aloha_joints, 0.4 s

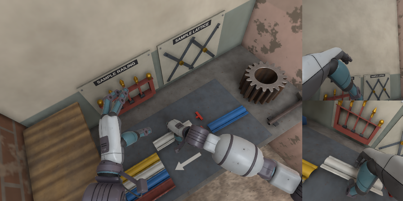R joints 37 22 -47 96 17 -62 39, 672 19 36, 1 14 -99, 97 22 4, 30, tips 24 24 136, 24 92 136, 9 56 79. L joints 28 16 0 140 26 -67 40, 612 138 527, 62 -57 -54, -75 -23 -62, 119, tips 21 14 152, 30 -130 154, 6 -130 154. Torso joints 554. Camera 333 84 1017, 52 -1 -85, -28 -95 -16
[0.488, 0.286, -0.007, 2.447, 0.446, -1.175, 0.698, 1.00, 0.021, 0.014, 0.152, 0.030, -0.130, 0.154, 0.006, -0.130, 0.154, 0.647, 0.379, -0.824, 1.672, 0.296, -1.082, 0.687, 0.25, 0.024, 0.024, 0.136, 0.024, 0.092, 0.136, 0.009, 0.056, 0.079, 0.554]

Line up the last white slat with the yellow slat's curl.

[0.487, 0.286, -0.006, 2.448, 0.447, -1.175, 0.698, 1.00, 0.021, 0.013, 0.152, 0.030, -0.130, 0.154, 0.006, -0.130, 0.154, 0.629, 0.368, -0.829, 1.626, 0.281, -1.032, 0.680, 0.12, 0.025, 0.029, 0.134, 0.025, 0.087, 0.134, 0.009, 0.056, 0.079, 0.554]
